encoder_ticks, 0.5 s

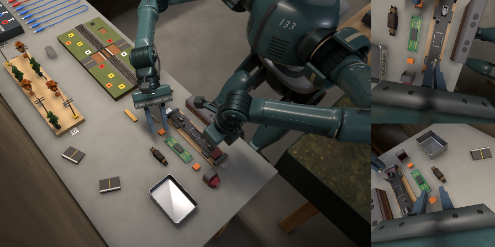R joints 85 22 -85 81 -79 50 -23, 551 60 51, 17 69 -71, 97 -24 0, 30. L joints 125 48 -123 107 -64 70 -31, 444 193 73, 3 -17 -98, -98 -17 0, 5. Torso joints 297. Camera 745 473 789, -31 -44 -84, -85 53 4
3011,2301,1085,2973,1146,2620,1785,30,3474,2590,648,3270,1321,2842,1699,5,297

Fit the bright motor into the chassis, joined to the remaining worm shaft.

3073,2438,990,3262,817,2563,2338,30,3475,2590,648,3270,1320,2842,1700,6,297
